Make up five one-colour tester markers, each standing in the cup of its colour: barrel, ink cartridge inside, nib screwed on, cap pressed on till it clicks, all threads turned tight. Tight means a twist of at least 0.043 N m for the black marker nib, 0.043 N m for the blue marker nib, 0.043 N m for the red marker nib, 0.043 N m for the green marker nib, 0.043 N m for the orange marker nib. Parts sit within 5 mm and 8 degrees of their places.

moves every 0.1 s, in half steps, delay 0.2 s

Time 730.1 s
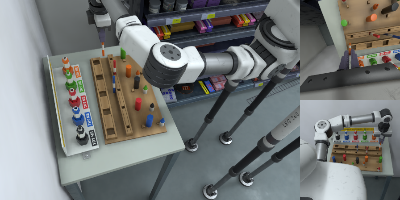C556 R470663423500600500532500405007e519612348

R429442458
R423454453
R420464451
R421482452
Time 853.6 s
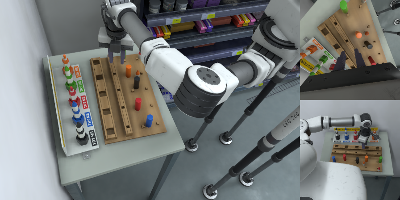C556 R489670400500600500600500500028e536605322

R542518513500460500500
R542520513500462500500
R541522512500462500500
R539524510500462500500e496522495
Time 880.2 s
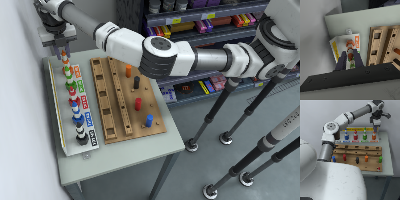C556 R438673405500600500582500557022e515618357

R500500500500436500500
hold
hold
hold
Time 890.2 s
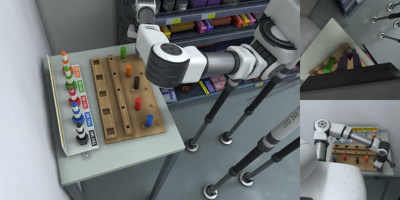C556 R509691433500600500598500482016e520611345

R449454444500464500500
R443458438500462500500
R441462434500462500500
R441464434500462500500
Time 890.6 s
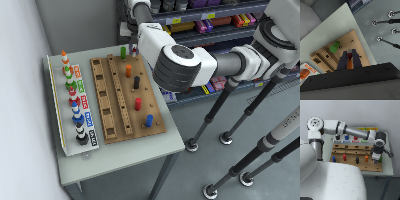C556 R499681422500600500600500506016e526607337

R439468433500462500500
R439470433500462500500
R441472431499462502500
R441472431499464502500
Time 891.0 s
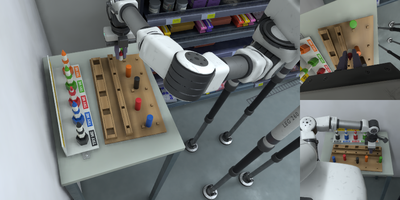C556 R486674408500600501594500533016e531604330

R438472432500464500500
R438474432500462500500
R438476432498462499500
R438478432497462500500
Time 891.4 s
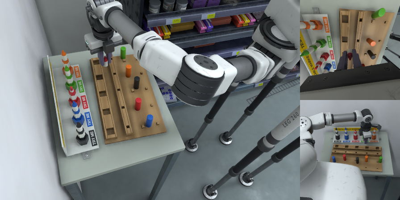C556 R473668394500600501582500557016e534602327

R438478432499462502500
R438480432499462502500
R438484432500464500500
R443492438500466500500
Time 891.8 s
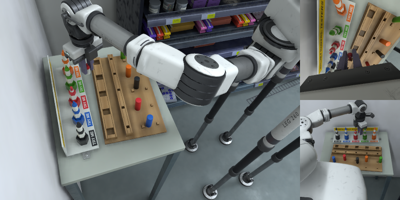C556 R460663380500600500563500578016e534602327

R461506455499476502500
R478516475499486502500
R490516490
R497508498
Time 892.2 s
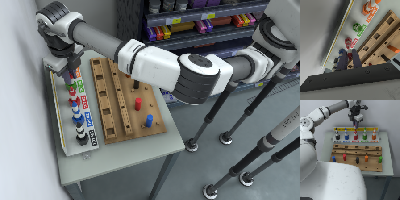C556 R451664370500600500547500588016e532604329

hold
R500500500
R500500500
hold
hold
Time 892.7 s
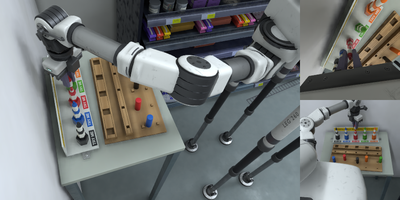C556 R450665370500600500547500588016e531605329

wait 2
R500510500
R502522501
R502528501
R500528500
R500524500
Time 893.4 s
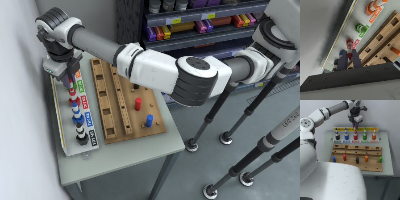C556 R451668370500600500547500588016e531606328

R500516500
R500508500
R500502500
hold
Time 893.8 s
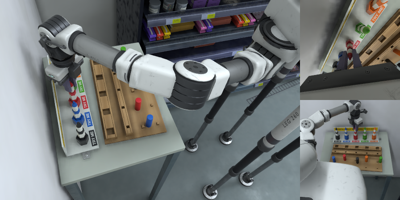C556 R451672370500600500547500588016e531608328

hold
R500502500500546500500
R500502500500592500500
R500502500501614498500
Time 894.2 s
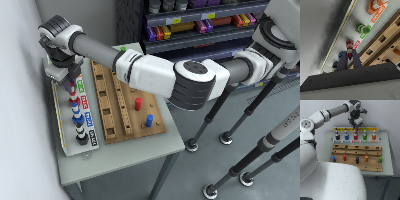C556 R451672370500600500557500582016e531608328

R500502500501614498500
R500502503501614498500
R500502503500616500500
R502502501501616498500
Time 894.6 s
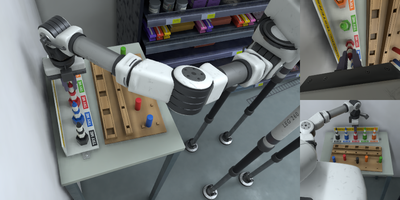C556 R451672370500600500599500514016e530612327

R502502501501616498500
R500502500501616498500
R502502501501616498500
R502502501501614498500
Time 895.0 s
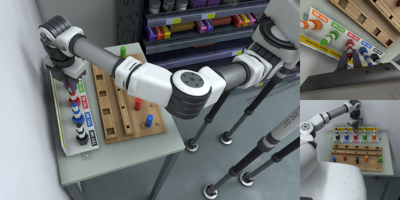C556 R451672370499600500576500435016e530615326

R500502500501614498500
R500502500501616498500
R500502500501608498510
R500502500500566500506
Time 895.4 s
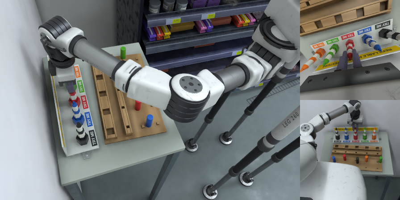C556 R451672370500600500503500400016e530617325

R502502501500514500500
R500500500500454500500
R500500500498410499500
R498500499498390499500
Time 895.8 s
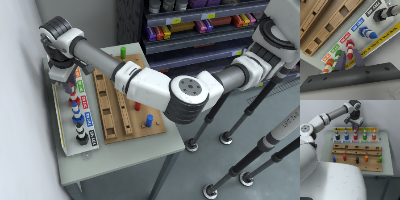C556 R451673370500600500488500401025e530618325

R499498502500386500500
R500498500499386502500
R500500500499386502500
R500500500500386500500e503482502
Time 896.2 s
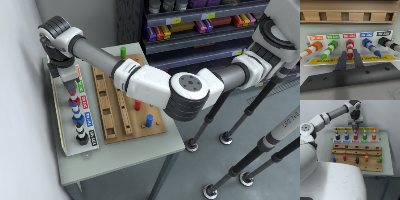C556 R451672370500600500563500423022e530616326

R500500500500384500500
R500500500499384502500
R500500500499386502500
R501498498500386500500
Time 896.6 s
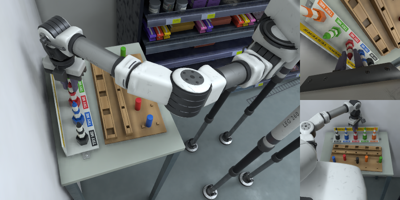C556 R451673370500600500600500495022e530612327

R500498500500386500500
R500500500499386502500
R500500500499394502487
R500500500500434500500
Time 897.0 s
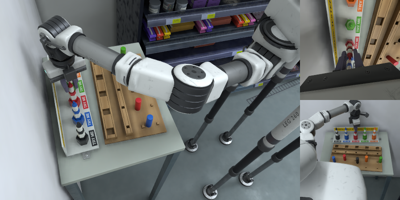C556 R451672370500600500571500570022e531609327

R500500500500486500500
R500500500500546500500
R500500500500592500500
R498502499501612498500
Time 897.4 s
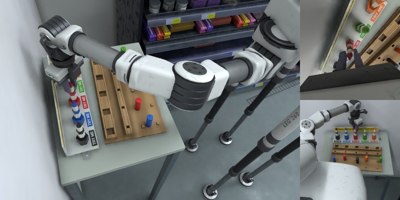C556 R451672370500600500560500580022e531609327

R500502500501614498500
R500502500501614498500
R500502500500616500500
R500502500500616500500
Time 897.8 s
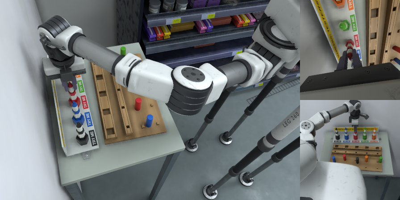C556 R451672370500600500599500511016e530612327

R499502502501616498500
R499502502501616498500
R499502502501614498500
R500502500501614498500
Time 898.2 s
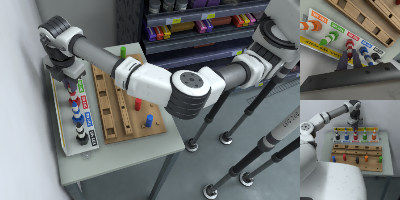C556 R450672370500600500574500433016e530615326

R502502501501616498500
R502502501501616498500
R502502501501608498500
R500502500500568500500
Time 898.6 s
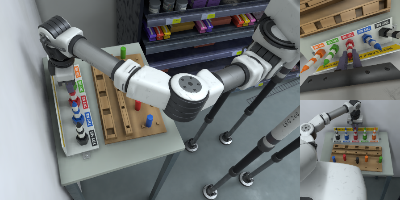C556 R450672370500600500501500400016e530617326

R500502500500526500500
hold
hold
R500502500500498500510
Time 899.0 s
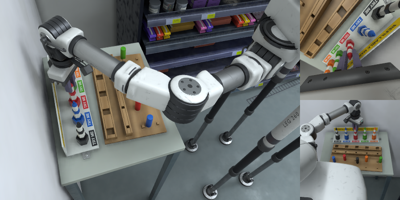C556 R450672370500600500470500405016e530618325

R500502500500488500506
R500502500500448500500
R499502502500408500500
R499500502500390500500
R500498500500386500500
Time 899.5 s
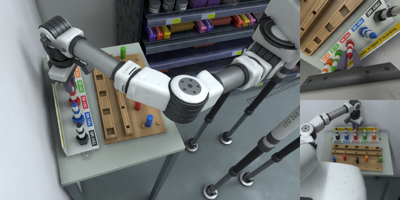C556 R450673370500600500495500400022e530618326

R501498498500384500500
R500500500500384500500
R500500500499384502500
R500500500499386502500e502478504
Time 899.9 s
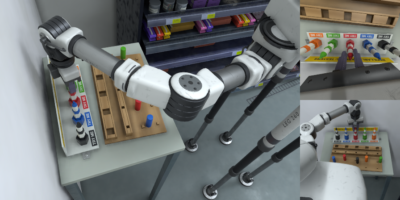C556 R450673370500600500570500429022e530615326

R501498498500386500500
R500500500500384500500
R500500500500384500500
R500500500500384500500
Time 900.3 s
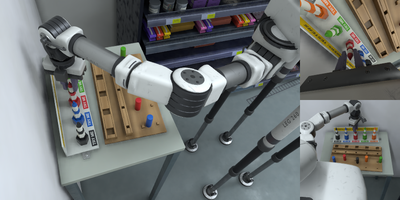C556 R451672370500600500600500504022e530612327

R500500500499384502500
R500500500499394502486
R500500500500436500500
R501500498500486500500
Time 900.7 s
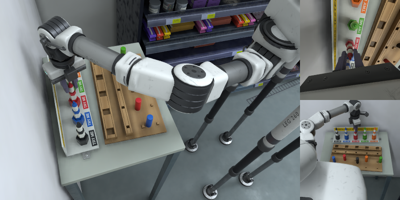C556 R450673370500600500564500577022e531608328

R500500500500546500500
R500500500500590500500
R500500500501610498500
R500500500501614498500
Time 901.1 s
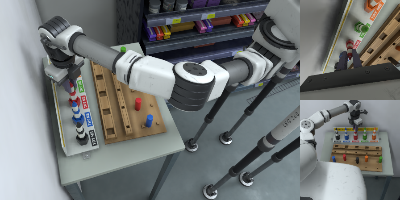C556 R451673370500600500567500574016e531610327

R500500500500616500500
R500500500500616500500
R499500502501616498500
R499500502501616498500
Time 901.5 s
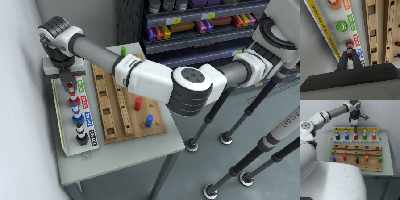C556 R451673370500600500600500501016e530613326

R499502502501616498500
R500502500500614500500
R500500500500614500500
R500500500501616498500
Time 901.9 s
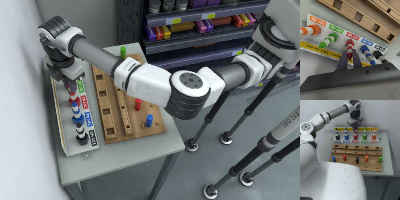C556 R450673370500600500567500426016e530616326

R500500500501616498500
R502500501501608498510
R502500501500566500506
R500500500500514500500
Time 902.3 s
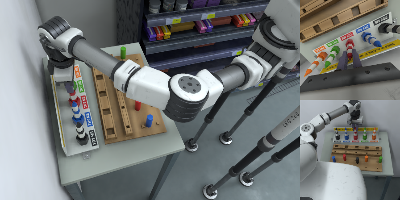C556 R450673370500600500491500400016e530618326

R500500500500454500500
R500500500500408500500
R500500500500388500500
R500500500500386500500
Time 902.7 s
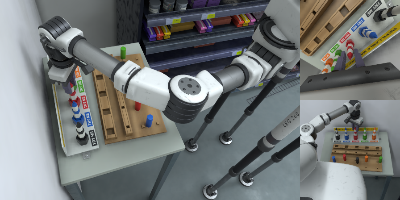C556 R450673370500600500494500400024e530618326

R500500500500384500500
R500500500499384502500
R500500500499384502500
R500500500500386500500
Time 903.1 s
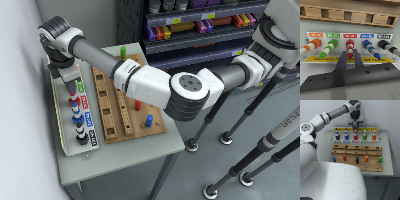C556 R450673370500600500570500429022e530615326

R500500500500386500500
R498500499500384500500
R500500500500384500500e501480506
R501500498500384500500
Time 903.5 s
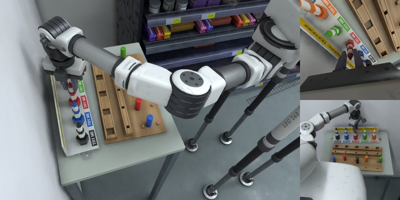C556 R450673370500600500600500504022e530613327

R500498500499386502500
R500500500499392502500
R500500500500432500500
R501500498500474500500
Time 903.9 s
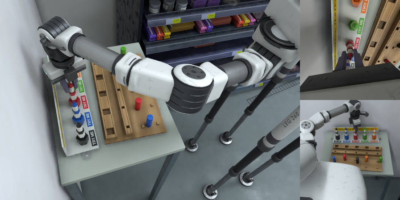C556 R450673370500600500564500577022e531609327

R500500500
hold
R500500500500500500486
R500500500500502500500
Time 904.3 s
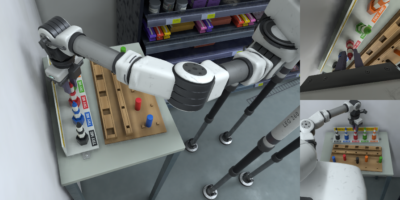C556 R450673370500600500547500588022e531608328

R500500500500514500500
R500500500500552500500
R500500500501590498500
R500500500501610498500
R500500500500614500500
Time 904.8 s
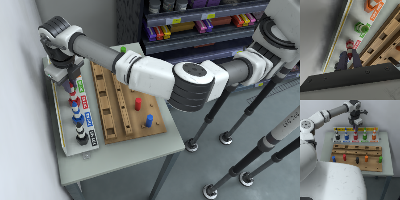C556 R450673370500600500567500574016e530610327

R500502500500616500500
R500502500501616498500
R500502500501616498500
R500502500500614500500
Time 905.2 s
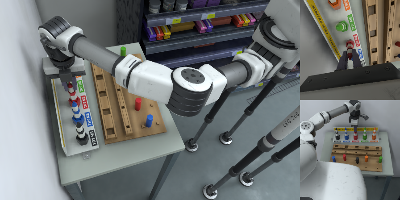C556 R450673370500600500600500500016e530613326

R500502500500614500500
R500502500500616500500
R500502500501616498500
R500502500500616500500
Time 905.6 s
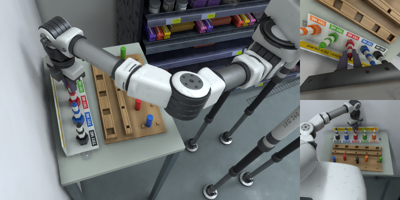C556 R450673370500600500568500426016e530616326

R499502502500616500500
R499502502500608500510
R500500500500566500506
R500500500500514500500
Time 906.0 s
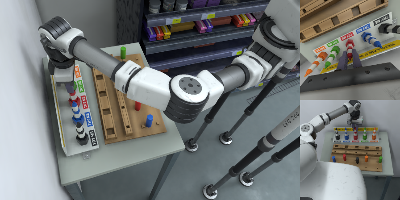C556 R450673370500600500490500400016e530618325

R500500500500454500500
R500500500500408500500
R498500499500388500500
R498500499498386499500
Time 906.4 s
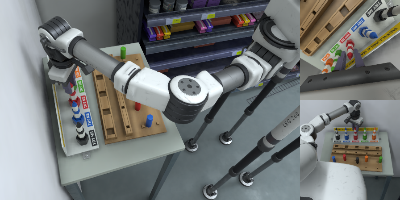C556 R450673370500600500494500400022e530618325

R500500500497384500500
R500500500499384502500
R500500500499384502500
R500500500500384500500
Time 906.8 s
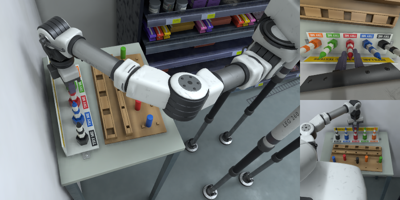C556 R450673370500600499570500429022e530616326

R500500500500386500500
R501500498500386500500
R500500500499384502500
R500500500499384502500e505478503
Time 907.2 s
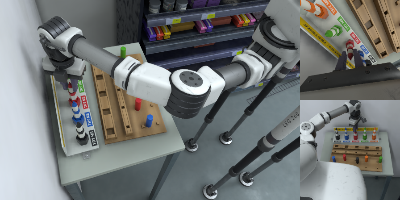C556 R450673370500600500600500504022e530613327

R500500500499386502500
R500498500500394500487
R500500500500434500500
R500500500500486500500
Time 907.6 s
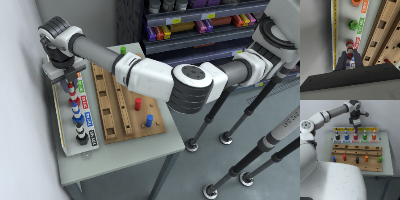C556 R450673370500600500564500577022e530609328

R500500500500546500500
R500500500500590500500
R500502500500610500500
R500502500501614498500
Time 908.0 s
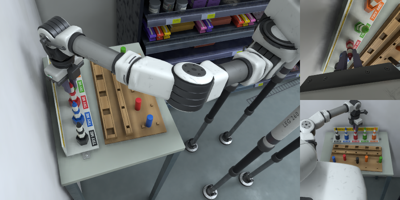C556 R450673370500600500567500574016e530610327

R498502499501616498500
R498502499501616498500
R500502500500616500500
R500502500500614500500
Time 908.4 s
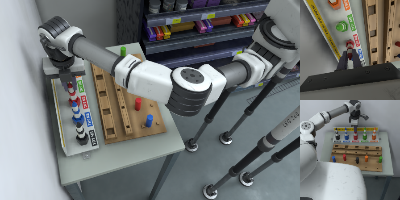C556 R450673370500600500600500500016e530614327

R500502500500614500500
R500502500501616498500
R500502500501616498500
R500502500500616500500
